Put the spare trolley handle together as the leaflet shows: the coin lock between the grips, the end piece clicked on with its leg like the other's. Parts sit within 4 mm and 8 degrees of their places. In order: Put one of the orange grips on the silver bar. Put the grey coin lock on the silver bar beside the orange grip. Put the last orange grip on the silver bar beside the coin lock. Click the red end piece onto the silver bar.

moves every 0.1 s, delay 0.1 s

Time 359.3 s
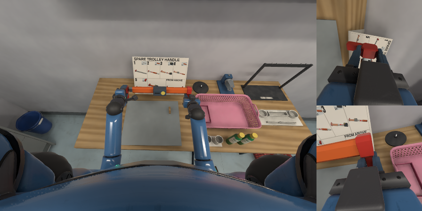C560 R549670373499547588600502500022e553654242 L445657374499547588501412547048e445654246 E501559

L500500500
L502500500500501500500
L504499499
L505499498
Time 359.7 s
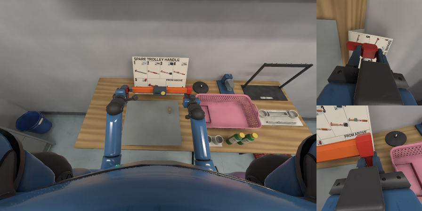C560 R549670373499547588600502500022e553654242 L446657374500548588502412548048e445654246 E501559

L505499499
L505499499
L505500499
L505500499
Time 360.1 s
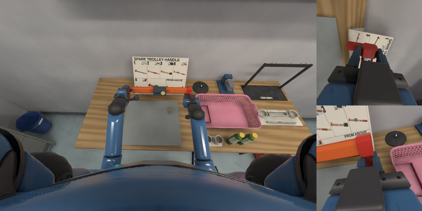C560 R549670373499547588600502500022e553654242 L448658374500548588502412548048e445654246 E501559

L505499499
L506499499
L506499499
L505499499
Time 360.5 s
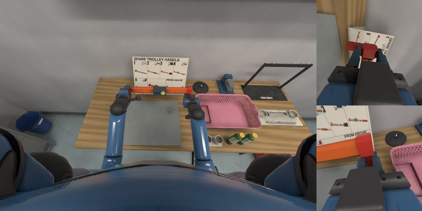C560 R549670373499547588600502500022e553654242 L450658374500548588502412548048e445654246 E501559

L505499499
L505499499
L505499499
L506499499
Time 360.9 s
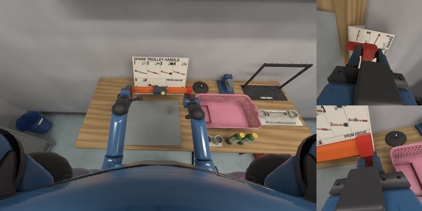C560 R549670373499547588600502500022e553654242 L452657374499548588502412548048e445654246 E501559

L506499499
L505500499
hold
hold
hold
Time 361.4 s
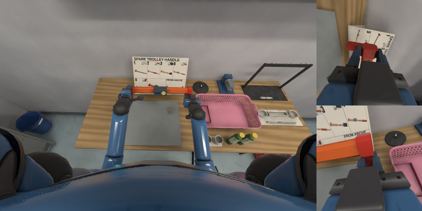C560 R549670373499547588600503500022e553654242 L453657374499548588502412548048e445654246 E501559

L501499499
L499499499
L498499499
L497500499
L497499499
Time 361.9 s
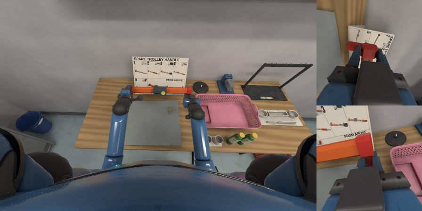C560 R549670373499547588600503500022e553654242 L452657374499548588502412548048e445654246 E501559

L498499499501501500500
hold
hold
R497502494496500503500 L496502496496501500500
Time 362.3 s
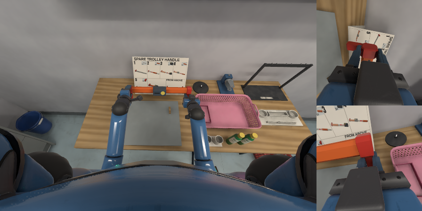C560 R548670373499547588600502500022e553654242 L452658374500547588501412547048e445654246 E501559

R493506487491500503500 L491507491491501500500
R486511478484500503500 L485513485484501500500
R480516469477500503500 L479519479477501500500
R479520464473500502500 L478525475473500500500
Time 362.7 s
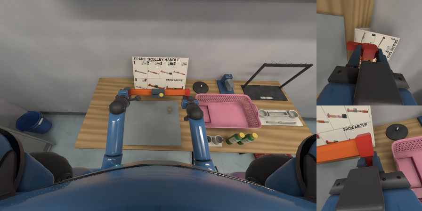C560 R544674366499562578600502499022e553654243 L447662369500563578501422563048e445654249 E501559

R481524463471499502500 L480530474471500500500
R485529464470499502500 L485535475470500500500
R490531466470499502500 L490539476470501500500
R494533468471499502500 L494541478471501500500
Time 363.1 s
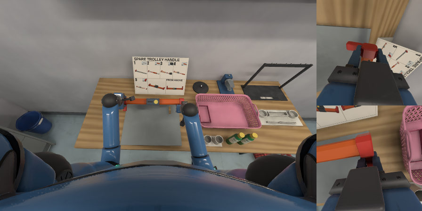C560 R537686351500590545600501499022e552654250 L440677358500590544501456590048e444653260 E501559

R496532471473499502500 L497541479472501500500
R498531476476499502500 L498539481476500501500
R498530481481499502500 L498536485481500500500
R499526488490500502500 L499529492489501500500
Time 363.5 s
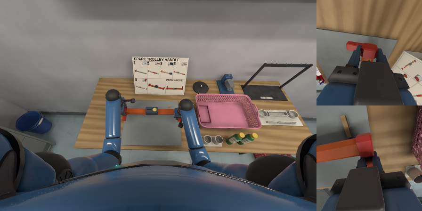C560 R535701340499600507600501499022e551653258 L438695350500600506501494600048e444651268 E501559

R500521495497500502500 L500523496
R500514498 L500514498
R500507499 L500508499
R500502499
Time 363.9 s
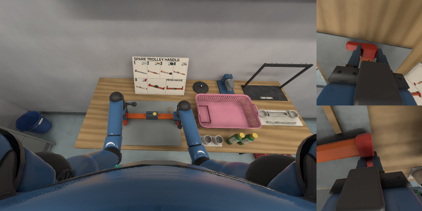C560 R535710337499600500600501499022e551653259 L438705349500600500501500600048e444651269 E501559

hold
hold
hold
R500500500500500499524 L500500500500500500521
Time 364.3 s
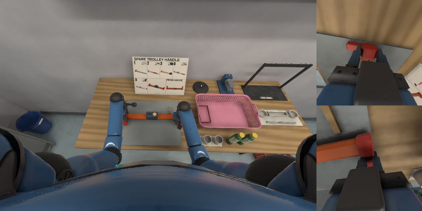C560 R535710338499600501600501499022e551653259 L438705349500600500501500600048e444651269 E501559

hold
hold
hold
hold
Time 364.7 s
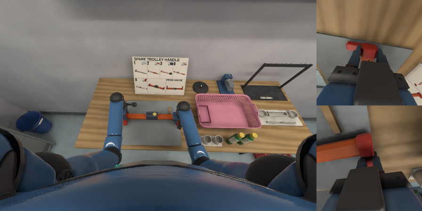C560 R535710338500600500600500499024e550653259 L438705349500600500501500600053e444651269 E501559

L500500499
R500498499 L500498499
R500491499 L500492499
R500481500 L500484500
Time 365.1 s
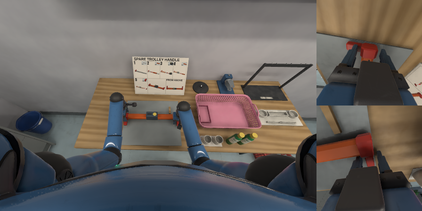C560 R535710338500600501600500499046e550653259 L438705349500600500501500600069e444651269 E501559

R500467499501500500500 L500471500501500500500
R500455497503500500500 L500460498502500500500
R500451492509500500500 L500457492507500500500
R500453487514500500500 L500460486512500500500
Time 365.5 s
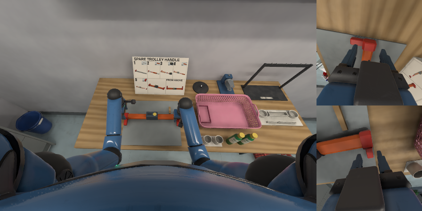C560 R535694337500600505600500499046e551653256 L438691348500600503501497600069e444651267 E501559

R500463487513500500500 L500470485512500500500
R499474490510500500500 L500481489509500500500
R499485495506500500500 L499490495505500500500
R500494499503499500500 L499496499
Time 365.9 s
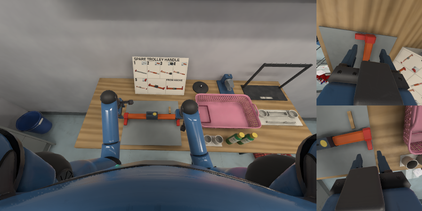C560 R535679333499597523600501499046e553654248 L438679344500598519501481598069e444653259 E501559

hold
L500500501500500500500
hold
hold
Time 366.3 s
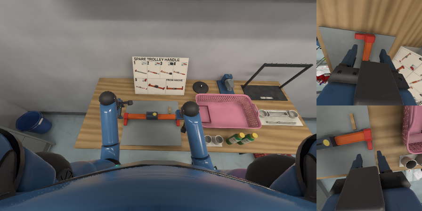C560 R535678332499597524600501500046e553654246 L438678343500598520501480598069e444653258 E501559

hold
hold
hold
hold
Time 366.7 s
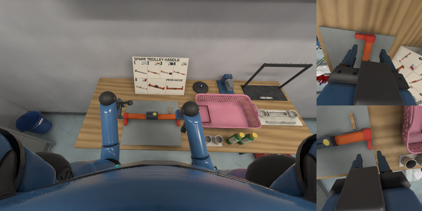C560 R535678332499597524600501500046e553654247 L438678343500598520501480598069e444653258 E501559

R500499500
hold
hold
hold
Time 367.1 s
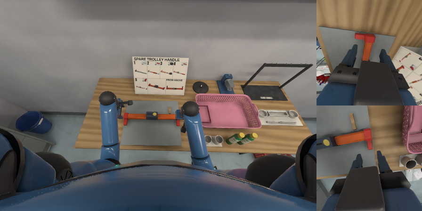C560 R535678332499597524600501500046e553654247 L438678343500598520501480598069e444653258 E501559

hold
hold
hold
hold
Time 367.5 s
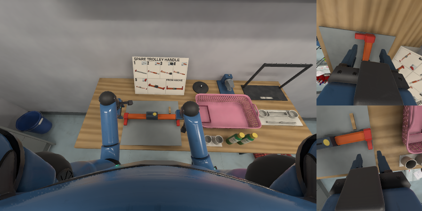C560 R535678332499597524600501500046e553654247 L438678343500598520501480598069e444653258 E501559

hold
hold
hold
hold
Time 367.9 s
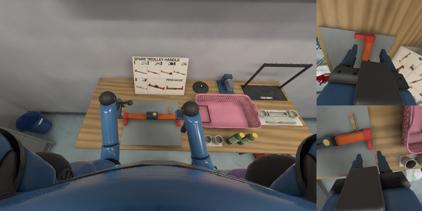C560 R535678332499597524600501500046e553654247 L438678343500598520501480598069e444653258 E501559

done
